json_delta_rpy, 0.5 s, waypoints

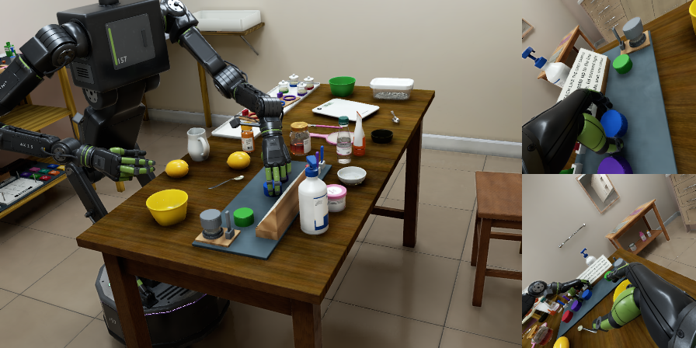R 379 -222 912, 41 88 -26, 90 -43 -1, 84, tips 15 -3 125, 24 95 127, 7 96 126, -10 40 66, -21 39 60. L 616 25 787, -1 1 -100, -73 69 1, 63, tips 15 -8 125, 24 -86 126, 6 -86 125, -10 -40 66, -21 -39 60. Base. Camera 1536 -994 1514, -61 65 -45, 75 65 -9

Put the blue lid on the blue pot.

{"right": {"thumb": {"thumb_x": 0.1, "thumb_y": -0.1, "thumb_z": 0.0}, "index": {"index_x": 0.3, "index_y": 4.4, "index_z": -1.8}, "middle": {"middle_x": 0.0, "middle_y": -0.1, "middle_z": 0.0}, "ring": {"ring_x": -0.1, "ring_y": 0.0, "ring_z": -0.1}, "little": {"little_x": 0.3, "little_y": -0.1, "little_z": 0.1}}, "left": {"position": {"x": 0.0, "y": 0.2, "z": -0.1}, "grip": 0.55, "thumb": {"thumb_x": 0.0, "thumb_y": -4.0, "thumb_z": 0.0}, "index": {"index_x": 0.0, "index_y": 5.8, "index_z": 0.0}, "middle": {"middle_x": 0.0, "middle_y": 6.0, "middle_z": 0.0}, "ring": {"ring_x": 0.2, "ring_y": 0.0, "ring_z": 0.4}, "little": {"little_x": 0.3, "little_y": 0.0, "little_z": 0.0}}, "base": {"forward": -0.1, "left": 0.0, "turn_left": 0.0}}
